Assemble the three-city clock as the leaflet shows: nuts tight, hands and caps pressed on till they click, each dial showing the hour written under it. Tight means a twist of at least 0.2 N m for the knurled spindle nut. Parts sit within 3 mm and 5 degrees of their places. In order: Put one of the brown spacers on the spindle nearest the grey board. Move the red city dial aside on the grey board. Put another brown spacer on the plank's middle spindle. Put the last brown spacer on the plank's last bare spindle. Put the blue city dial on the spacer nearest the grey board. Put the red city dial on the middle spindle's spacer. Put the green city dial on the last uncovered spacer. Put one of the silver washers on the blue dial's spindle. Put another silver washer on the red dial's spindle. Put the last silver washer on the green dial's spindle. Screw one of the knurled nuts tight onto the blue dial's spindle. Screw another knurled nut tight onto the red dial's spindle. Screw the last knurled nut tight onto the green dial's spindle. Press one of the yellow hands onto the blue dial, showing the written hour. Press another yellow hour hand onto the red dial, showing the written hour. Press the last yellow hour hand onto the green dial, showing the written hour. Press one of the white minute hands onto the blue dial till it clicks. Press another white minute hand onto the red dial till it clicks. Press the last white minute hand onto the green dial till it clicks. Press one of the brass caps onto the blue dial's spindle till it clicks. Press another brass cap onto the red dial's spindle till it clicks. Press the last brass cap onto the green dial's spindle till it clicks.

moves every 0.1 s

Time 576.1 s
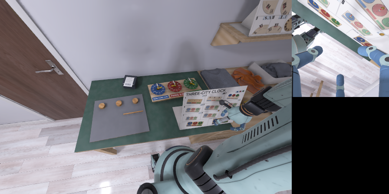C556 R615639299500600500598500520080t500452647i541524646m458524647e569509267 E493556

hold
hold
hold
hold
hold
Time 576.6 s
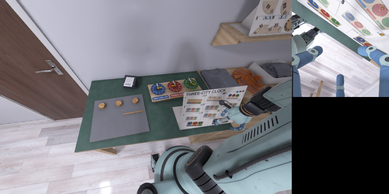C556 R615639299500600500598500520080t500452647i541524646m458524647e569509267 E493556

hold
hold
hold
hold
hold
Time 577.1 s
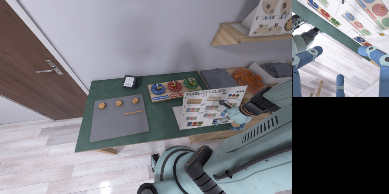C556 R615639299500600500598500520080t500452647i541524646m458524647e569509267 E493556

done
